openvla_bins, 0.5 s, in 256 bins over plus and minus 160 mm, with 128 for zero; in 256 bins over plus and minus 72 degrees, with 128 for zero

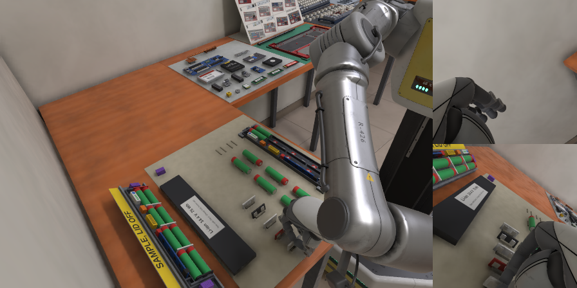R 161 196 539, 2 68 73, -53 -61 59, 0, tips 18 43 122, 19 58 123, 7 47 73, -11 43 65. L 360 105 170, 10 75 66, 79 -46 41, 104, tips 9 10 133, 25 -112 135, 6 -113 135, -11 -113 131. Base. Camera 530, -10 -75 -65

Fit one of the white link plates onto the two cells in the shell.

126 93 132 128 128 128 0 128 128 128 128 128 128 128 129 125 128 130 125 128 128 128 128 128 128 255 128 128 128 128 128 128 128 128 128 128 128 128 128 128 128
